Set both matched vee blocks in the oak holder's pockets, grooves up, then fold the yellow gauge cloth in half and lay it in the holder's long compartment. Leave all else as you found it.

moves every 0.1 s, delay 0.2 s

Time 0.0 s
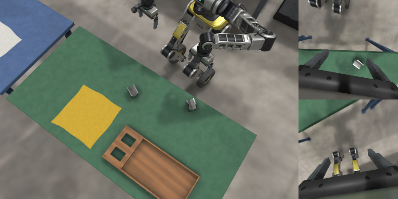C567 R501794499500600499432500573110e474750565 L567789422500600500569500427110e638746430

hold
B502500504
B506500513
B513500526
B520501540
L501501499 B525501551
R501500498 B529502560
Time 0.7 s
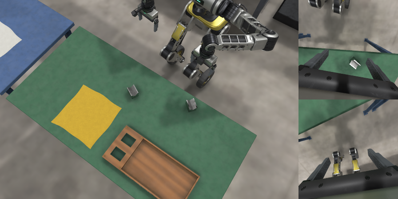C567 R501794489500600499427501568110e469750553 L573789417500600500574500433110e643746431

R501500499 B532502567
B534502571
B536502573
B536502573
B534502571
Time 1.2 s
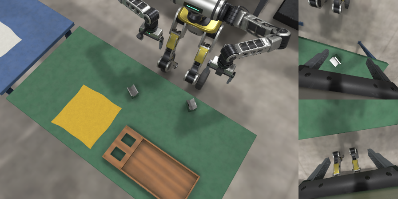C567 R507794454500600500412500547110e460750508 L595789403500600500589500454110e660746434

B531502565
B527502557
B523502548
B518501537
B512500524
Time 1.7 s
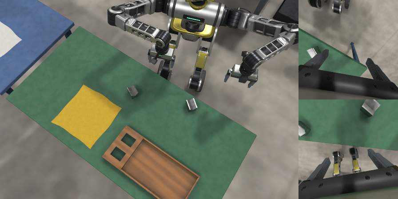C567 R521794425500600500403500525110e462750465 L618790396500600500597500476110e674746441

R499500501 L499499500 B505500511
hold
R499499501
L499500500
hold
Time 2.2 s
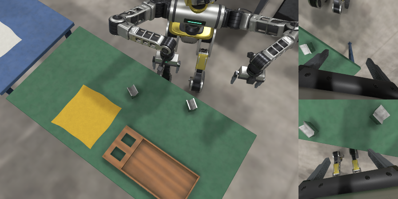C567 R524794420500600500402500520110e464750458 L623789395500600500598500480110e676746443

hold
hold
R501506506500504500500 L489506499501489500500
R503513512500508500494 L477512497503478500497
R503518516500512500500 L471515496504472500500
R504521520500514500496 L470516495504470500495
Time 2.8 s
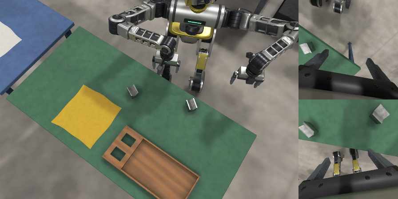C567 R524796422500600500403500524109e463750458 L619791395500600501600500492110e672745439

R505523522500515500500 L469516496504469501500e478493485
R505523522500515500497 L468516496503469502500e478493486
R505522521500514500500 L468516495503469502500
R505520520501513500500 L468517495503469502497
R504517516501511500500 L467516495503469503500
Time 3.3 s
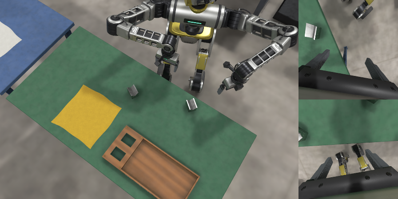C567 R527807433500600499413500549097e460753460 L602800392496600508588500547105e660742431

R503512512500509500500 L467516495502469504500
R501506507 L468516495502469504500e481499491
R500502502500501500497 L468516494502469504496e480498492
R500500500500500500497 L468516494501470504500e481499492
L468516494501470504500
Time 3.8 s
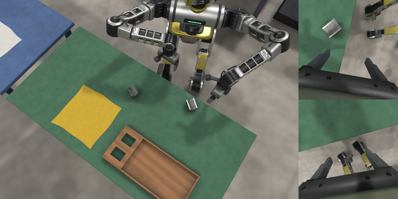C567 R528814439500600500422500562095e459755460 L584809389486599508546500589098e649742425

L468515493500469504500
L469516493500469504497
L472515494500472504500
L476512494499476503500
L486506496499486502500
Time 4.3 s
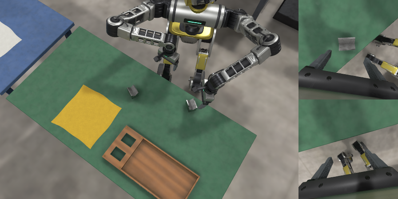C567 R528814439500600500422500562094e459755460 L567818386477597498490499600095e638742421

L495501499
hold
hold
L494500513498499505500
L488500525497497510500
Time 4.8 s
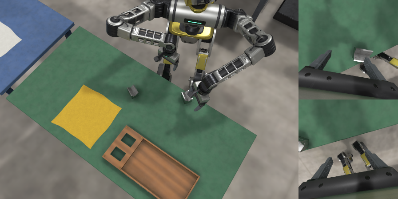C567 R528814439500600500422500562094e459755460 L561820384475597493473500596095e634741420

L487500528496497511500e513496505
L488500524497497510500e512500503
L492500515499499506500e507501501
L497499505500500502500e503501500
hold
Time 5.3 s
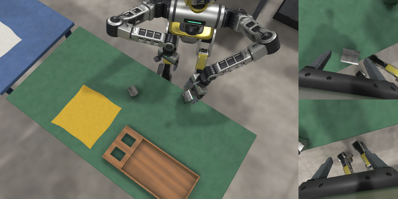C567 R528814439500600500422500562094e459755460 L556821396461591487469500595095e640739422

L501501500500500500500
hold
hold
L500511500
L499521500e497512493
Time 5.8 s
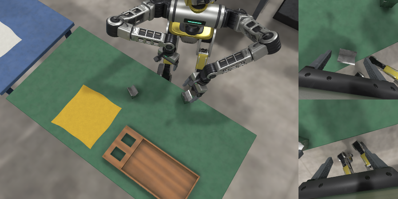C567 R528814439500600500422500562094e459755460 L556820397460591486469500595095e640739422

L499521500e499517492
L500516499e499513494
R500500500 L500511500
L500507500500500500460
L500504500500500500460
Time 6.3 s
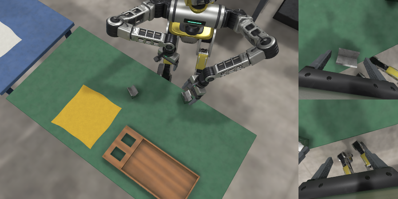C567 R528814439500600500422500562094e459755460 L555829396460591487469500595095e639745419

L500502500500500500460
hold
hold
L500500500500500500460
L500500500500500500490
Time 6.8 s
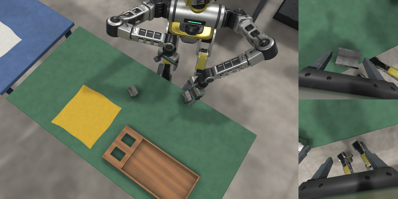C567 R528814439500600500422500562094e459755460 L555831396460591487469500595060e638746419

L500500500500500500490
L500500500500500500490
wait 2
L500485500
L500469498500498500500
L497460490499493501500
L496463481499488501500
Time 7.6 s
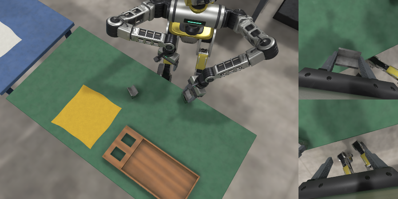C567 R528814439500600500422500562094e459755460 L556825396461591487467500595060e640743420

L494476467500479501500
L493490456500471501500
L493498450499467500500
L492498448499467500500e464506493
L493498448499467500500
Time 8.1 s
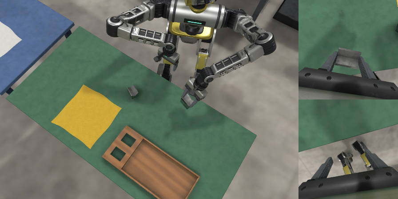C567 R528814439500600500422500562094e459755460 L553816377470591471431500572060e630739421

L494499450499468501500e462518491
L494498455499471501500e465524491
L496498464499476500500e467522495
L498498480499486500500e479511499
L499497493
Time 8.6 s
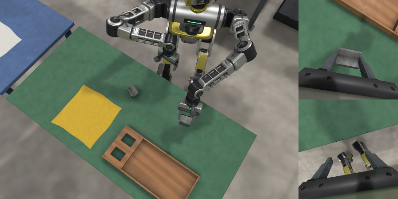C567 R528814439500600500422500562094e459755460 L549817352490591460403500524060e610750416

hold
hold
B500500499
B507500493
L500497501 B518500482
B532499469
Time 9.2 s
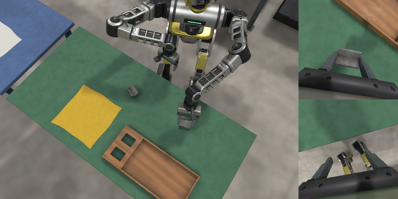C567 R528814439500600500422500563094e459755460 L549817350492591459402500521060e608750415

L498499500 B543498458
R499500500 B552498449
B558497443
B561497439
L499498500 B561496439
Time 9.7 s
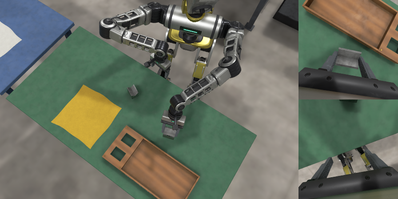C567 R512814425500600500432500573094e445755456 L519817334486591461406500535060e585750387

R500500501 B559497442
B554497447
B545498454
B535498465
B523499477
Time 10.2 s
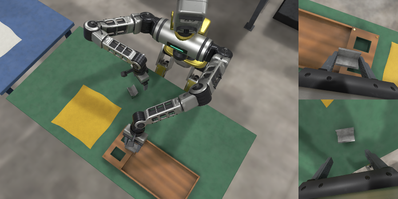C567 R485814409500600500450500587094e427755454 L472817319477591465416500555060e549751357

L502496500 B510500489
R501499501500500500500 L503496500
hold
hold
hold
